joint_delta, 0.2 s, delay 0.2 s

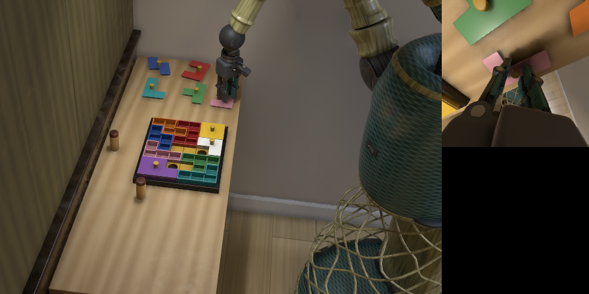R joints 160 30 -28 129 -41 -24 71, 469 -524 33, 0 0 -100, -94 -33 0, 27. Torso joints 541. Camera 1086 1117 1291, -27 -71 -65, -95 29 7

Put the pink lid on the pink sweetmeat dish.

R493502501500495506505500
